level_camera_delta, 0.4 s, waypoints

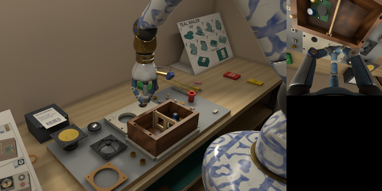R 4 444 757, 0 100 1, -84 0 -55, 3, tips 0 -10 146, 8 5 146, -8 4 146. Base. Camera 584, 0 49 87, 100 0 0

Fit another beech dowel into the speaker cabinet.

R471488423499500500497t500507496i491496495m508495495 B500500500
